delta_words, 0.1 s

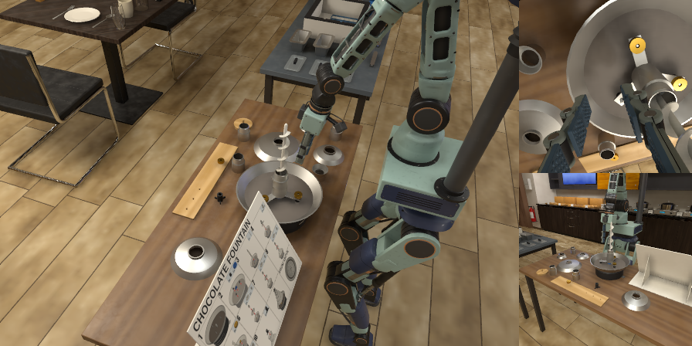R 168 843 977, -14 99 6, -41 0 -91, 40. Base. Camera 1777, 3 69 72, 100 -4 0

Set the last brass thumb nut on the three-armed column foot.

R left 6 up 32 away 43 tipaway 0 B500500500
